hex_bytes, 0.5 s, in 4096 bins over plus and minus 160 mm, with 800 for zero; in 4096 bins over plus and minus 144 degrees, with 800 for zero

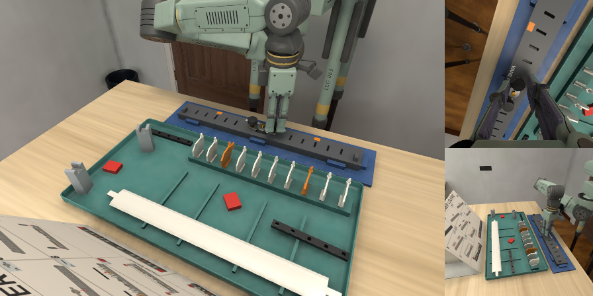R 117 401 543, 0 100 0, -5 0 -100, 33. Base. Camera 468, -2 67 74, 100 2 0

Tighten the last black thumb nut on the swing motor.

7FB7FF8027FE7FC470B9D800800800
